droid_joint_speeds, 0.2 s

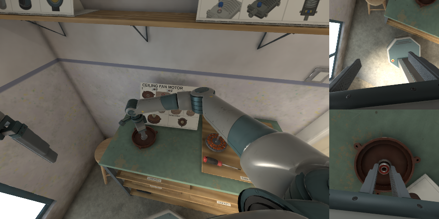R joints 72 13 -97 80 -108 81 -27, 620 -28 896, 1 -9 -100, 99 14 0, 30. L joints 102 61 -69 142 -61 104 -95, 357 284 1277, 0 0 -100, 0 -100 0, 128. Torso joints 864. Base. Camera 134 -22 1592, 68 -21 -70, -29 -96 0

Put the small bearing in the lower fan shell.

[-0.03, -0.01, -0.01, -0.05, -0.02, -0.03, -0.03, 0.84, 0.00, 0.00, 0.00, 0.00, 0.00, 0.00, 0.00, 0.00, 0.000, 0.000, 0.000, 0.00]
